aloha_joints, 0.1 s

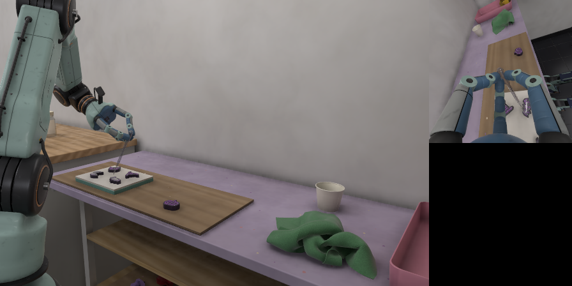R joints -54 13 112 -52 99 -69, 313 133 167, 27 -84 -47, -67 19 -72, 4, tips 0 -9 145, 13 8 147, -7 2 144. Torso joints 149. Camera -215 -677 357, 72 65 -22, 67 -74 1
[-0.944, 0.221, 1.949, -0.912, 1.735, -1.212, 0.03, 0.000, -0.009, 0.145, 0.013, 0.008, 0.147, -0.007, 0.002, 0.144, 0.149]

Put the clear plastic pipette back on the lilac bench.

[-0.914, 0.194, 1.958, -0.934, 1.725, -1.241, 0.00, 0.000, 0.000, 0.140, -0.003, -0.002, 0.137, 0.007, -0.002, 0.137, 0.149]
